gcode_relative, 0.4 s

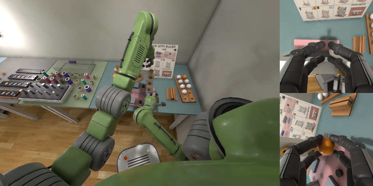R 415 -216 917, 66 -55 -51, -65 -7 -76, 11, tips 19 -13 145, 18 13 145, -18 13 145, -18 -14 145. L 572 -192 1090, 31 -15 -94, -43 -90 0, 4, tips 19 10 146, 18 -10 146, -18 -11 147, -18 11 146. Base. Camera 102 -21 1470, 55 -15 -82, -27 -96 0

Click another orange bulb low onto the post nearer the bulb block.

T1 G91 G1 X9.1 Y32.9 Z-1.2 A-19.4 B15.5 C24.9 S0.0
T1 M100 (thumb) -1.0 -0.3 0.3
T2 G91 G1 X0.0 Y0.0 Z0.0 A0.0 B0.0 C0.0 S4.6
